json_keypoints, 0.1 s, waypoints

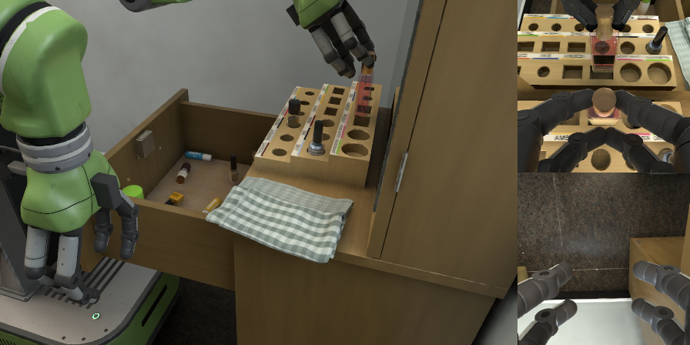R 452 -363 207, 0 0 -100, 0 100 0, 50, tips 18 -33 147, 18 33 147, -18 33 147, -18 -33 147. L 685 44 333, 63 -1 -77, -1 -100 0, 12, tips 18 14 146, 18 -14 146, -18 -3 146, -18 7 146. Base. Camera 725 -613 564, -24 78 -57, 95 30 1
{"right": {"points": [452.2, -362.5, 326.6, 451.9, -397.6, 206.6, 451.9, -327.7, 206.5], "thumb": [18.4, -33.2, 146.6], "index": [18.4, 32.7, 146.8], "middle": [-18.4, 32.7, 146.8], "ring": [-18.4, -32.7, 146.8]}, "left": {"points": [608.9, 44.2, 426.1, 684.9, 27.7, 333.3, 685.2, 59.3, 333.4], "thumb": [18.3, 13.8, 145.8], "index": [18.4, -13.8, 146.0], "middle": [-18.4, -3.3, 145.9], "ring": [-18.4, 6.7, 145.7]}, "base": [0.0, 0.0, 0.000]}

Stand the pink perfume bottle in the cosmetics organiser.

{"right": {"points": [451.8, -363.2, 326.5, 451.8, -398.3, 206.5, 451.7, -328.0, 206.5], "thumb": [18.4, -33.9, 146.2], "index": [18.4, 33.1, 146.9], "middle": [-18.4, 33.1, 146.9], "ring": [-18.4, -33.0, 146.9]}, "left": {"points": [612.4, 47.0, 422.7, 689.7, 36.6, 330.9, 689.9, 56.6, 331.0], "thumb": [18.3, -3.4, 137.8], "index": [18.4, 12.9, 132.2], "middle": [-18.4, 22.5, 130.0], "ring": [-18.4, -19.1, 130.8]}, "base": [-0.2, 0.1, 0.000]}
